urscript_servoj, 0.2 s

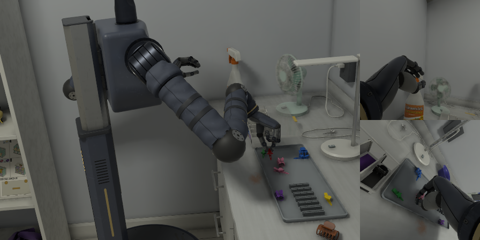R joints 35 43 -59 123 12 -106 70, 450 -230 54, -9 -24 -97, 95 -33 0, 0, tips 15 39 124, 16 56 126, 7 44 71, -10 40 63, -21 39 56. L joints -50 20 8 137 24 27 27, 354 242 231, 89 -43 -13, -32 -40 -86, 15, tips 15 -32 124, 21 -62 125, 4 -62 125, -13 -62 121, -28 -64 109. Torso joints 660. Base. Camera -164 -1438 753, 23 89 -39, 96 -28 -8
servoj([0.6037, 0.7465, -1.0358, 2.1434, 0.2052, -1.8507, 1.2291]) # right
rq_move(255) # right
set_thumb([0.015, 0.039, 0.124]) # right
set_index([0.016, 0.056, 0.126]) # right
set_middle([0.007, 0.044, 0.071]) # right
set_ring([-0.010, 0.040, 0.063]) # right
set_little([-0.021, 0.039, 0.056]) # right
servoj([-0.8718, 0.3460, 0.1360, 2.3917, 0.4257, 0.4775, 0.4678]) # left
rq_move(216) # left
set_thumb([0.015, -0.032, 0.124]) # left
set_index([0.021, -0.062, 0.125]) # left
set_middle([0.004, -0.062, 0.125]) # left
set_ring([-0.013, -0.062, 0.121]) # left
set_little([-0.028, -0.064, 0.109]) # left
set_torso([0.660])
set_base([0.000, 0.000, 0.0000])

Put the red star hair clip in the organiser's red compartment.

servoj([0.6039, 0.7457, -1.0358, 2.1422, 0.2052, -1.8514, 1.2277]) # right
set_thumb([0.016, 0.046, 0.122]) # right
set_index([0.017, 0.049, 0.123]) # right
set_middle([0.007, 0.044, 0.067]) # right
set_ring([-0.010, 0.040, 0.060]) # right
set_little([-0.021, 0.039, 0.054]) # right
set_base([0.000, 0.000, -0.0003])
